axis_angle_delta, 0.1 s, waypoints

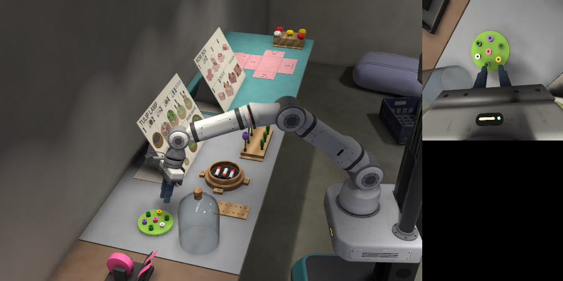R 774 157 89, 23 26 -94, 47 -87 -13, 25. Camera 546 1463 1209, 4 -83 -56, -100 -4 -1

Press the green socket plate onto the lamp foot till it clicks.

position: 2.9 3.1 -2.2; rotation: -0.15 -0.39 0.91 19.0
